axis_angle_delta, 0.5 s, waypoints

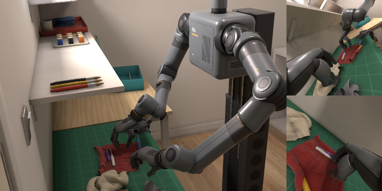R 493 -40 829, 10 -2 -99, 99 -12 10, 26, tips 16 25 123, 25 68 124, 6 68 124, -14 68 121. L 472 235 881, 19 -39 -90, -43 79 -44, 40, tips 17 -19 124, 26 -75 125, 6 -75 125, -15 -75 121. Base. Camera 732 1206 1581, -25 -89 -38, -95 29 -6

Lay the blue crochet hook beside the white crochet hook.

right position: -8.2 -5.3 -0.2; rotation: 0.05 0.77 -0.63 8.9; gripper: 2.7; thumb: 0.0 0.0 0.0; index: 0.0 0.0 0.0; middle: 0.0 0.1 0.0; ring: 0.0 0.1 0.0
left position: 0.0 0.0 0.0; gripper: 4.0; thumb: 0.0 0.0 0.0; index: 0.0 0.0 0.0; middle: 0.0 0.0 0.0; ring: 0.0 0.0 0.0
base: 0.0 0.0 0.0
